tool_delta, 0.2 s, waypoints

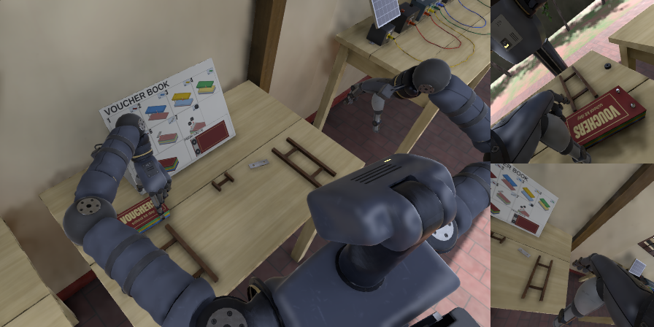R 377 616 697, 0 100 0, -47 0 88, 96, tips 15 -12 123, 21 106 124, 4 106 125, -13 107 122, -28 104 102. L -184 859 536, -5 100 -7, -66 2 75, 72, tips 15 12 123, 15 -106 124, 6 -44 74, -10 -40 66, -22 -39 60. Base. Camera 928, 8 77 63, 100 -10 0

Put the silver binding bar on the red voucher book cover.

R500500500 L498500497500500497482t500489501i500518498m500501501r500500500l500499501 B500500500
